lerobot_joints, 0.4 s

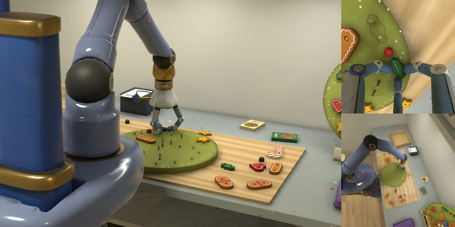R joints -20 53 -20 90 24 42 -6, 575 59 28, 0 0 -100, 100 -7 0, 27, tips 0 -23 132, 19 11 132, -17 10 131. Torso joints 541. Base. Camera -1008 -715 650, 86 41 -30, 43 -90 2
{"j1.pos": -20.1, "j2.pos": 52.7, "j3.pos": -19.8, "j4.pos": 89.5, "j5.pos": 23.9, "j6.pos": 42.0, "j7.pos": -6.5, "grip.pos": 19, "thumb_x.pos": 0.0, "thumb_y.pos": -22.6, "thumb_z.pos": 132.3, "index_x.pos": 18.7, "index_y.pos": 11.2, "index_z.pos": 132.1, "middle_x.pos": -17.5, "middle_y.pos": 9.7, "middle_z.pos": 131.2, "t1.pos": 541.0, "forward.pos": 0.0, "left.pos": 0.0, "turn_left.pos": 0.0}

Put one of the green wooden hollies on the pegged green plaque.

{"j1.pos": -20.1, "j2.pos": 52.7, "j3.pos": -19.8, "j4.pos": 89.6, "j5.pos": 23.9, "j6.pos": 41.9, "j7.pos": -6.5, "grip.pos": 19, "thumb_x.pos": 0.0, "thumb_y.pos": -23.6, "thumb_z.pos": 132.2, "index_x.pos": 19.7, "index_y.pos": 11.3, "index_z.pos": 132.2, "middle_x.pos": -17.3, "middle_y.pos": 9.6, "middle_z.pos": 131.2, "t1.pos": 541.0, "forward.pos": 0.1, "left.pos": 0.1, "turn_left.pos": 0.0}
